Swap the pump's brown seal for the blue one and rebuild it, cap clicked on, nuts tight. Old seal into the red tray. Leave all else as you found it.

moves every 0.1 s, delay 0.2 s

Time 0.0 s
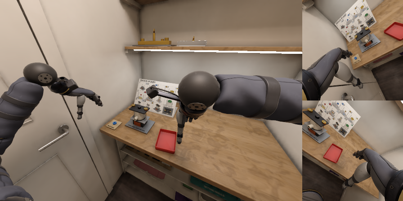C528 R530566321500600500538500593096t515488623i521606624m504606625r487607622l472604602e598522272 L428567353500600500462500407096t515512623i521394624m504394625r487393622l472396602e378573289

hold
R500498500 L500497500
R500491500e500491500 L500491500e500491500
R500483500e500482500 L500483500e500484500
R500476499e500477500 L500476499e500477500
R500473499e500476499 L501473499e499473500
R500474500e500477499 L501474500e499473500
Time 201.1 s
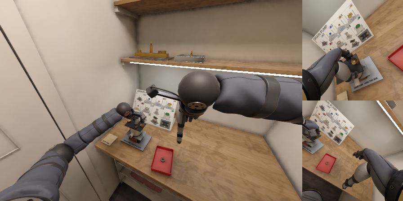C528 R531566321500600500538500593096t515488623i521606624m504606625r487607622l472604602e599522271 L486619379500600501456501410040t514478624i524424626m505422627r490460566l478461560e415597315

L468500523i500499500
L460501500
L469501479
L503501469t495495499
L531499476t499499500
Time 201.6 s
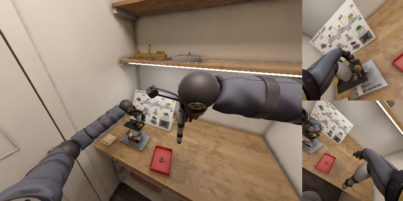C528 R530566321500600500538500593096t515488623i521606624m504606625r487607622l472604602e598522272 L480619386500600500456500410038t517481625i524428625m506428626r490460566l478461560e409595314

L541500498i501508499
L531500519i500511499
L497498530i500502500m501504499
L469500524m500501500
L460500500
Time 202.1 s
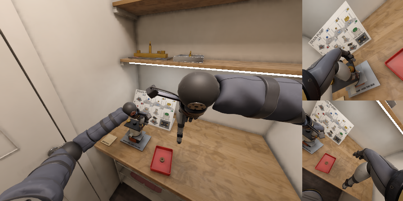C528 R530566321500600500538500593096t515488623i521606624m504606625r487607622l472604602e597522273 L490619385499600500456500410036t515479624i524429625m506428626r490460566l478461560e417597319

L469500478t489492499i500499500
L504501469t496495499
L532500477t499499500m500499500
L541500498i501508499
L530500519t501500500i500511499m501504499
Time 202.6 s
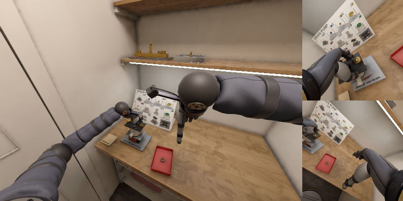C528 R531566321500600500538500593096t515488623i521606624m504606625r487607622l472604602e599522272 L482619380500600501457501410041t514479624i523417626m506428626r490460566l478461560e412597313

L497498530i500502500m501504499
L469500523
L460500500t497499500e469491487
L469501479t489494500i500499500
L503501469t495495499m499500500
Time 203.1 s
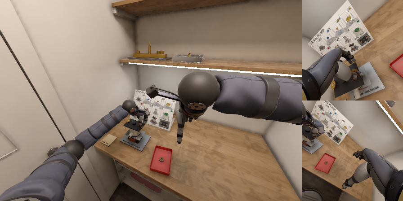C528 R530566321500600500538500593096t515488623i521606624m504606625r487607622l472604602e597522273 L483619388500600500456499410043t524486625i524429625m507428625r490460566l478461560e411596316

L532500476t499499500
L542500498i501508499
L532500519i500512499
R503499497 L498498530500501500500i500503500m501503499
L469499523i500499500
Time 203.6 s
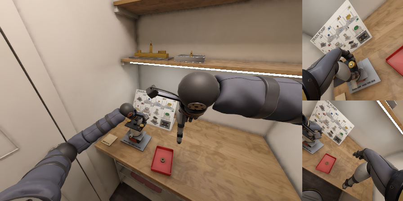C528 R530566321500600500538500593096t515488623i521606624m504606625r487607622l472604602e598522272 L489619381500600500456500410037t515479625i524427625m506427626r490460566l478461560e417597317

R495500501 L459500500
L467501481t490496499i500499500
L496501483t493495499
R501500500 L520500497500496500500t498499499
R505500499 L524500503499478501500t499500500
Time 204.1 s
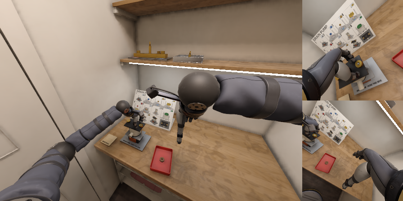C528 R531566321500600500538500593096t515488623i521606624m504606625r487607622l472604602e599522272 L479619383500600500456501410037t517479624i524426625m506428625r490460566l478461560e409596313

L513499501499462501500i500502500
L502498500501470500500
L498499500501487500500
hold
hold
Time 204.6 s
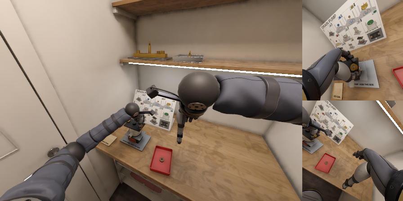C528 R530566321500600500538500593096t515488623i521606624m504606625r487607622l472604602e597522272 L484619383500600500493500400036t515479624i524428625m506428625r490460566l478461560e419599317

L501500500t500496500i500504500m500504500
Li500505500
Lt500496500i500505500m500504500
Lt500496500i500505500m500504500
Lt500496500i500505500m500504500
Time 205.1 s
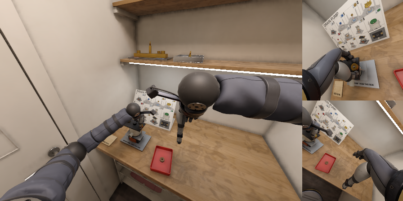C528 R530566321500600500538500593096t515488623i521606624m504606625r487607622l472604602e598522272 L484619384500600500494500400029t515475624i524432625m506431625r490460566l478461560e419599318

Lt500501500i500505500m500504500
Li500501500m500504500
Lt500498500i500502500m501500500
Lt501490498i499505498m500503498r500500499l500499499
Lt501484496i499508497m500505497r500500497l501500497
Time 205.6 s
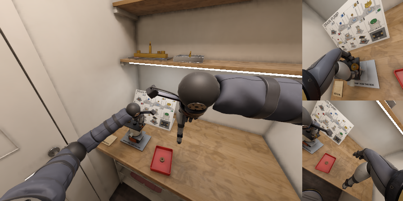C528 R530566321500600500538500593096t515488623i521606624m504606625r487607622l472604602e598522272 L484619384500600500494500400024t515475624i524436626m506436625r490460566l478461560e419599317

Lm499506497l501499497
L500500500500502500500i499509497r500500497
R500500500 L500499500500507500500t501485496m500506498r500500497l501500498
L500500500500524500500t501484495i498509497m500507498l500500498
L500500499500542500500t500482495i498510497r500500497l500500498
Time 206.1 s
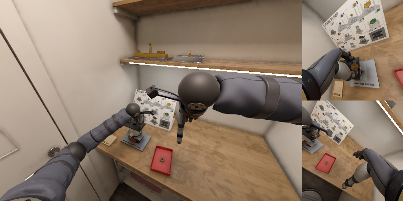C528 R530566321500600500538500593096t515488623i521606624m504606625r487607622l472604602e598522272 L484619384500600500490500401021t516472624i524437625m506437624r490460562l479460556e419599317

L500500499500551500500t499480494i498511497m500507497l500500498
L500500499500553499500r500499497l500499498
L501499500499553499500t497483494i498513496l500499498
L501500499500553499500t496483495m500507498l500499498
L501499498500553499500m500506498r499499498
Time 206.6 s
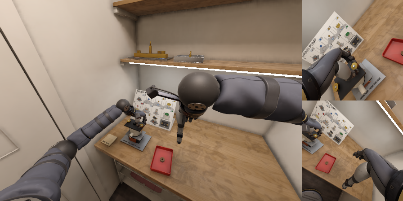C528 R530566321500600500538500593096t515488623i521606624m504606625r487607622l472604602e598522272 L484619384499600500418499443019t519470624i524435626m506438624r490459558l479460553e412594317

L501499498500550500500
L502499497500533500500
hold
L500499498500503500500t495482494r500499500l500499499
hold
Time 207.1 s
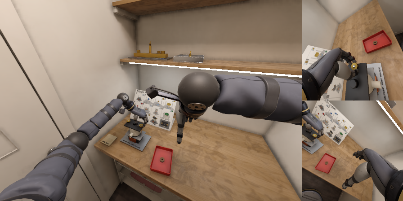C528 R530566321500600500538500593096t515488623i521606624m504606625r487607622l472604602e598522272 L484619384500600500400500505019t518471624i524436626m505439624r490458556l478459551e421590323

hold
Lt495486496i499510497m501504498
Lt498495499i500503499m500501500
Lt501501500i500499500m500499500
Lt501502500i499498500m500498500
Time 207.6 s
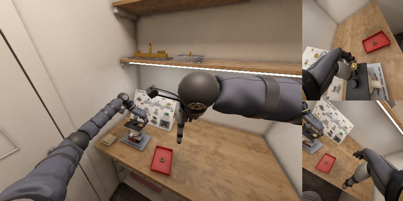C528 R530566321500600500538500593096t515488623i521606624m504606625r487607622l472604602e598522272 L485619384500600500400500506021t518472624i525435626m505437625r490457556l478458551e422590323

Lt500503500i499497500m500497500
Lt500504500i500496500m500497500
Lt498505500i500494500m500493500r500502503l500501501
Lm501494500r500502506l501502505
Lt498502500r500500505l501502504
Lr500500503l501501506
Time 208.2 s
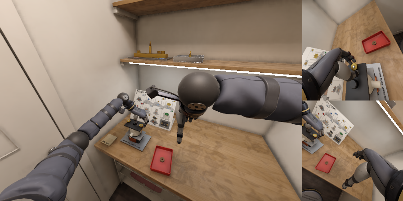C528 R530566321500600500538500593096t515488623i521606624m504606625r487607622l472604602e598522272 L485619383500600500400500506033t517478625i524429626m505430625r490459558l478459551e422590324

Lt499500500r500500502
Lt499500500r500500502l500500504
L500498500r500500502l500500502
L500489500r500500502
L499480500500499500500
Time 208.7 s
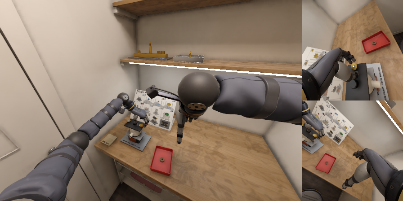C528 R530566321500600500538500593096t515488623i521606624m504606625r487607622l472604602e598522272 L485619384500600500400500506036t515479624i524428626m506428625r490459564l478461559e422590324

L495479502500493500500r500501501
L491484504500486500500r500501501
L488491506500483500500
L487495506500483500500
L487497506500482500500
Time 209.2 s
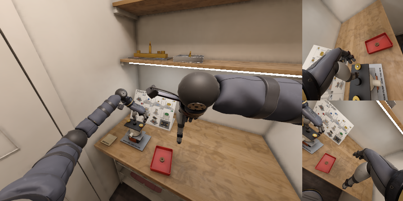C528 R530566321500600500538500593096t515488623i521606624m504606625r487607622l472604602e598523272 L482610385500600500400500493036t515479624i524428626m506428625r490460566l478461559e418587323

L487497506500482500500
L487498506500482500500
L488498506500483500500
L488499506500483500500
L487499506500482500500
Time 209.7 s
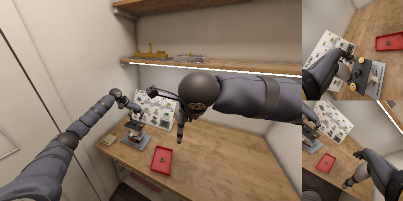C528 R530566321500600500538500593096t515488623i521606624m504606625r487607622l472604602e598522272 L475609388500600500408500461036t515479624i524428626m506428625r490460566l478461559e411587319

L487500506501482500500
L488500506501483500500
L487501506500483500500
L488501507500482500500
L488501507500482500500
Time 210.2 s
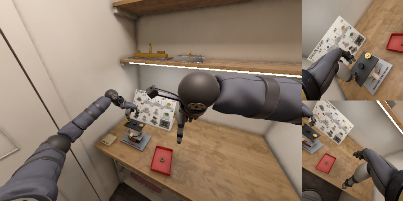C528 R530566321500600500538500593096t515488623i521606624m504606625r487607622l472604602e598523272 L468609392500600500427500431036t515479624i524428626m506428625r490460566l478461559e406587316

L488502506500483500500
L488504505500484500500
L490505504500487501500
L494505503500491501500e496498498
L496505502500494500500
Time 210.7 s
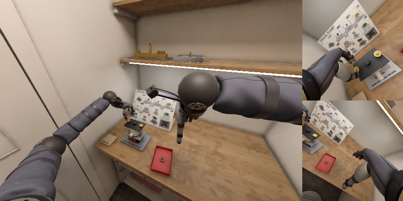C528 R530566321500600500538500593096t515488623i521606624m504606625r487607622l472604602e598522272 L462610395501600500449500414036t515479624i524428626m506428625r490460566l478461559e403587314

L498503501
hold
hold
L501507499
L500514500
